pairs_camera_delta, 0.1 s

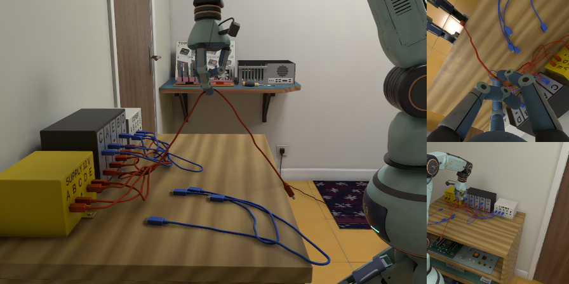R -6 -118 916, 4 100 5, -99 4 -11, 13, tips 0 29 102, 7 2 145, -7 2 145. Base. Camera 1160, -1 -96 -26

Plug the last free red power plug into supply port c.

position x=-13 y=-13 z=+24 rotation rx=-1.1 ry=+3.8 rz=+1.2 grip=-13 thumb thumb_x=+0 thumb_y=+0 thumb_z=-1 index index_x=-4 index_y=+0 index_z=-2 middle middle_x=+5 middle_y=-1 middle_z=-3 | base forward=+0 left=+0 turn_left=+0.0
